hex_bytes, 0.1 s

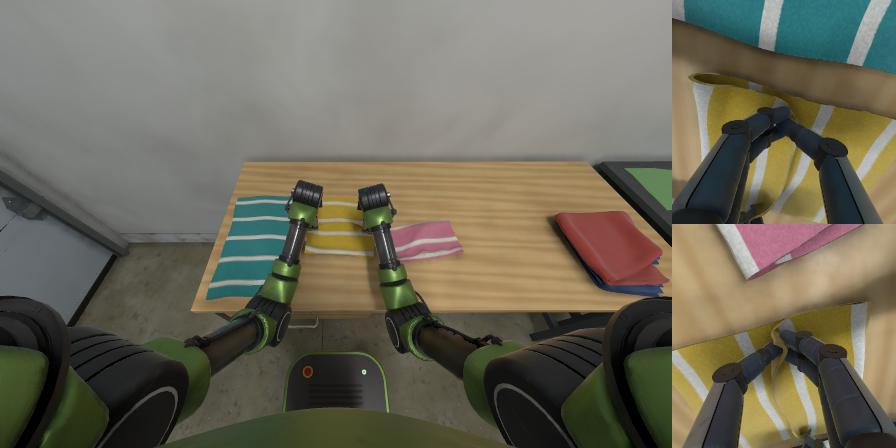R 119 700 476, 0 100 -7, -20 -7 -98, 0, tips 0 -9 146, 12 4 148, -12 3 146. L -89 700 490, 0 100 -7, -13 7 99, 0, tips 0 0 144, 12 -1 146, -12 -3 146. Base. Head 0 54. Camera 1534, 0 81 58, 100 0 0

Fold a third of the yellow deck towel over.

80A8377F7800800800FFB8008008008008008008008008008067DD7FA800800800FFF800800800800800800800800800800800800800800
